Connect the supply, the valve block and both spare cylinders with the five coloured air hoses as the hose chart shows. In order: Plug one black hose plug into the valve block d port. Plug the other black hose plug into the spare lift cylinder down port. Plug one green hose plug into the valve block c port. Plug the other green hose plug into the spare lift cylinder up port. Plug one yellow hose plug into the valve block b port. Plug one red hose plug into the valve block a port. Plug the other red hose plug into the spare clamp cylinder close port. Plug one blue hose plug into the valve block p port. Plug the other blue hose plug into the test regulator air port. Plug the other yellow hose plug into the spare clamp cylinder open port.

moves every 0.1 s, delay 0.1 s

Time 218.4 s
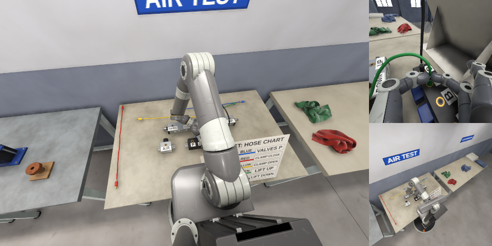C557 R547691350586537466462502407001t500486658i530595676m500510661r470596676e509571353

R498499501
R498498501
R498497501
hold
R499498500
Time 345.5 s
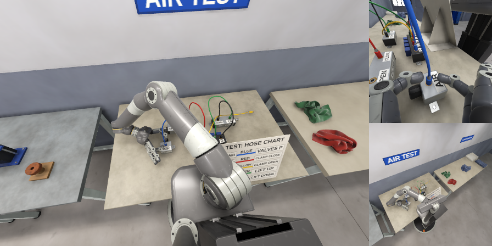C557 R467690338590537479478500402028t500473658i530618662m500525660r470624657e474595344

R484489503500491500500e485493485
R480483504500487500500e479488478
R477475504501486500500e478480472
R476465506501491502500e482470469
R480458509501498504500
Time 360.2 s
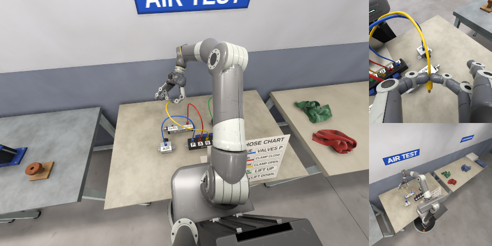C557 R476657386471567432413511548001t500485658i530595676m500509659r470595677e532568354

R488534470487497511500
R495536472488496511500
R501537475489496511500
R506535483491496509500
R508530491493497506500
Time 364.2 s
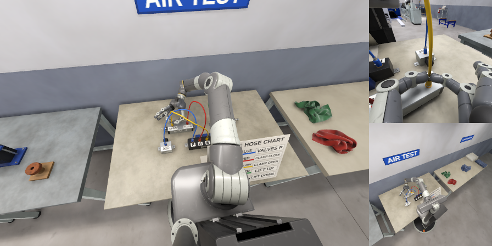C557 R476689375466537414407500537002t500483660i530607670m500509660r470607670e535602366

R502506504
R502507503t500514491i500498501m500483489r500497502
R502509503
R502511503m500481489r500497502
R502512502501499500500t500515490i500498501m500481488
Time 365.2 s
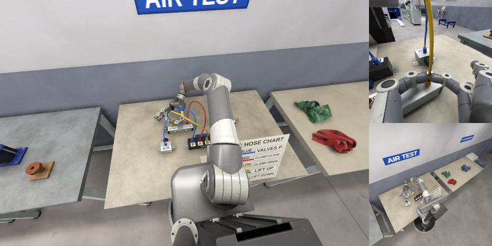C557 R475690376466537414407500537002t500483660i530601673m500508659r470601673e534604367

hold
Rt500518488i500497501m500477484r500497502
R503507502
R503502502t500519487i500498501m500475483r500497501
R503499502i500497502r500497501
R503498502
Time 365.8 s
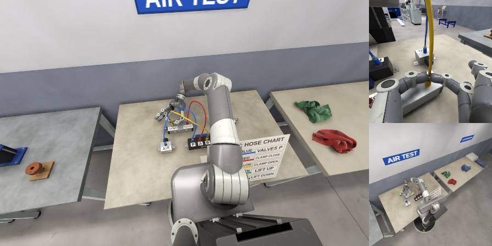C557 R476690375466537414407500536002t500483660i530598675m500508660r470597675e535602366

R502498502
hold
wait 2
R501500502
R501502502
hold
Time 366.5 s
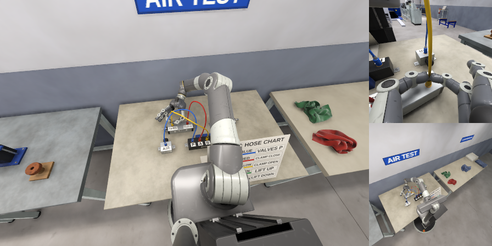C557 R476689375466537414407500536002t500483660i530595676m500509660r470595676e535603366

hold
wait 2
R501504502
R501506502
R502508503
R503509503
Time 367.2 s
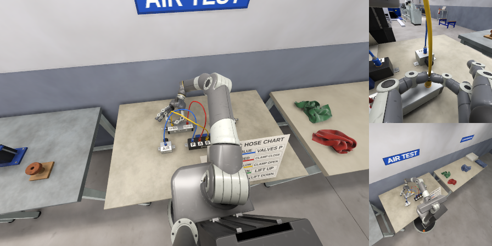C557 R476690376466537414407500537002t500483660i530595676m500509660r470595676e534603367

R503510503
R503512503
R503514503
R503515502
R503516502
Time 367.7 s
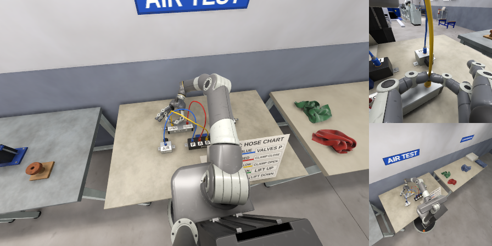C557 R475690376465536414407500537002t500483660i530595676m500508660r470595676e534604367

hold
hold
R503512503
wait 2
R503507503
R503502503
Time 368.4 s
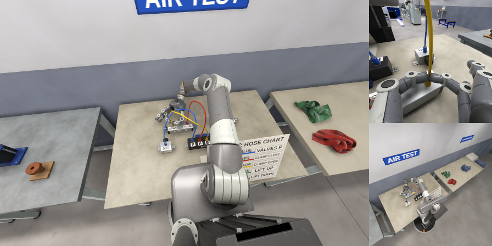C557 R475691376466537414407499537002t500483660i530595676m500508660r470595676e534604367

R503499503
R502498503
hold
R501497502
hold
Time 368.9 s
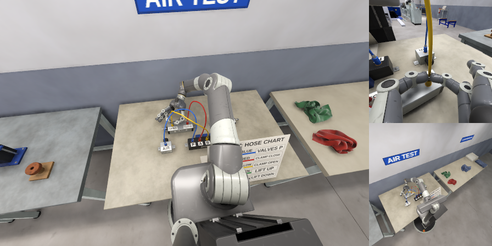C557 R476691375466537414407500536002t500483660i530595676m500508660r470595676e535603366

hold
R501498503t500519487i500499500m500474482r500499501
Rt500516489i500504498m500480485r500504498
Rt500504494i500517491m500496494r500515492
R501499502t500493497i500517491m500512499r500522487
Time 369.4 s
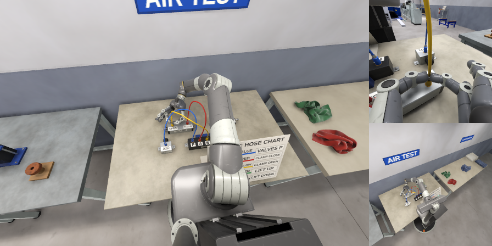C557 R476691375466537413407500536002t500483660i530600674m500509660r470600674e535604366

Rt500490498i500519488m500516500r500524484
R501498503t500490499i500513490m500517501
R501497503501500500500t500494500i500511491m500509501r500509493
R500495506502500499500m500502500
R499488509504500498500i500503497
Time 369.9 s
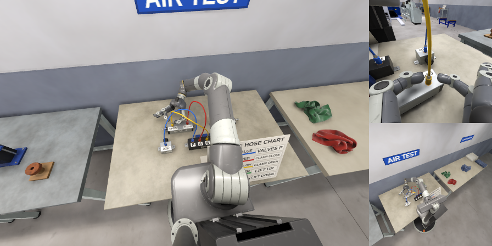C557 R476689377466539414407500536028t500473657i530619662m500525660r470624657e534602366

R498481511507500497500t500500501i500505496
R497474511509500497500
R495468510511500496500i500503497r500502498
R493463509512500495500i500505496
R492460507513500495500i500505496
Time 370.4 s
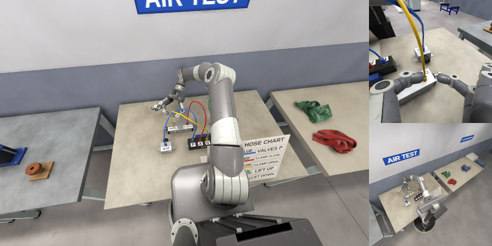C557 R474674383470556423407500537028t500473658i530620662m500524660r470623658e533584361

R491459505514500495500i500505496
R491458505514500495500i500503497
R490458504513500495500
R490460502513500494500i500501499
R492465501511500495500i500503497
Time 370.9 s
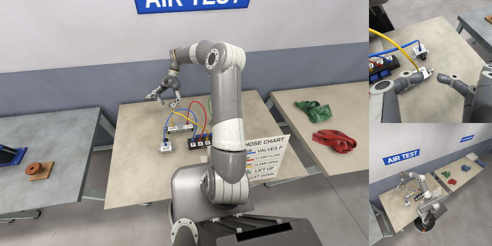C557 R469652386476577440407500537027t500473658i530622660m500524660r470623659e529559348

R493471501509499496500i500504496
R496481501506499498500
R497488501504500499500
R499493501502500499500
Ri500504496
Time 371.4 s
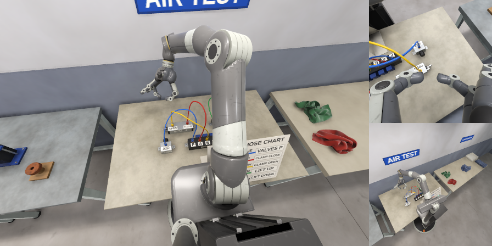C557 R467642387480584449407500536027t500473658i530622659m500524660r470623659e527551341

R499500500500500500500i500503497
hold
hold
Ri500503497
hold
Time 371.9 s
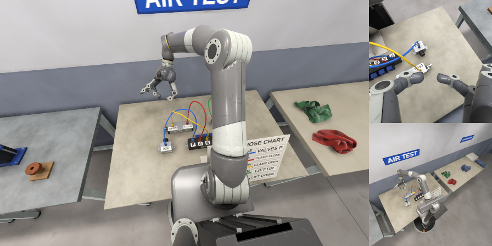C557 R467642386480584449407500536027t500473658i530621660m500524660r470623659e527551341

hold
Ri500503497
hold
hold
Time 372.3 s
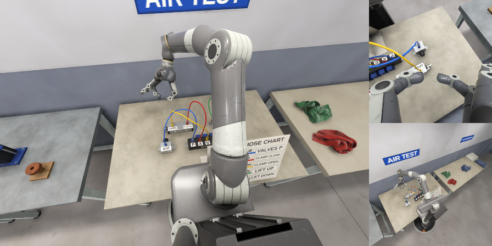C557 R467642386480584449407500536027t500473658i530620661m500524660r470623659e527551341

Ri500503497
hold
Ri500503497
Ri500503497
Ri500506494
done
